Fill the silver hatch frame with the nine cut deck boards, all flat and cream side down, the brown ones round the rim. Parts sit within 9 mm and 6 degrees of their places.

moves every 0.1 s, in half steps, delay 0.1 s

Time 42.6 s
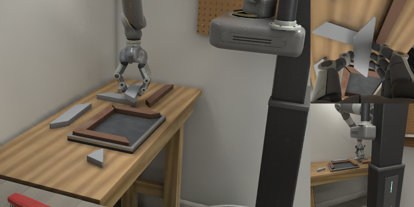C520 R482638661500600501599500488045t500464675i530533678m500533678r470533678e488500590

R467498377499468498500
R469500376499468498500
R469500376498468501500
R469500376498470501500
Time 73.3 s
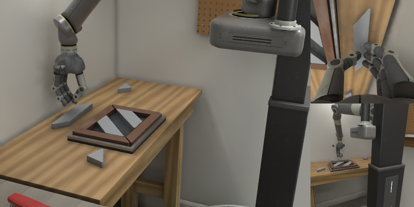C520 R425638630500600500405500530004t500486676i530511678m500513678r470511678e487507584

Rt500487500i500515500m500512500r500515500
Rt500478500i500523500m500516500r500523500
R502502499t500475500i500526500m500523500r500527500
R502504499t500475500i500520500m500520500
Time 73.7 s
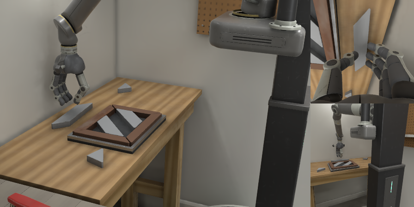C520 R425638630500600500405500530027t500473676i530526678m500524678r470526679e487507584

R502504499i500516500m500519500r500516500
hold
R503502501
R503504501
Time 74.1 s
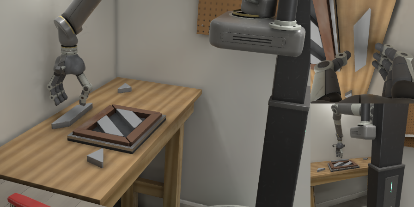C520 R425639630500600500405500530068t500453676i530545679m500544678r470545679e487508584

R502506499
R502504499
R502504499500498500500
R502504499
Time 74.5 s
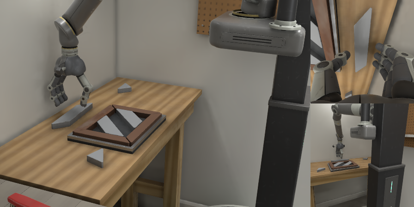C520 R426640630500600500405500530070t500452676i530546679m500546678r470546679e487508584

R502504499
R502504499
R502504499
R502504499
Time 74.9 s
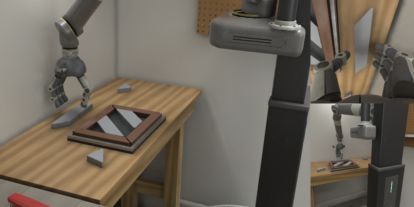C520 R426641629500600500404500529070t500452676i530546679m500546678r470546679e487508584

R502504499
R500504500
R500504500
hold
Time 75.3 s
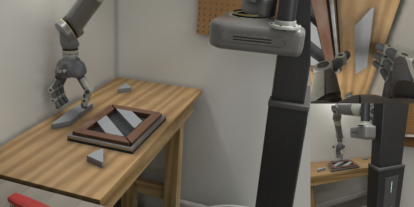C520 R426642629500600500404500529070t500452676i530546679m500546678r470546679e487509584

R500502500
R500502500
R500502500
R500502500
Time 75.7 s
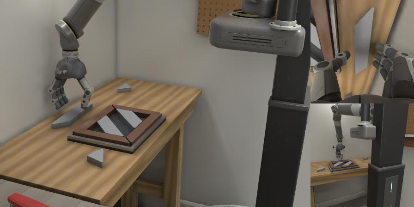C520 R426643629500600500404500529070t500452676i530546679m500546678r470546679e487509584

R501504502
R501506502
R500504500
hold
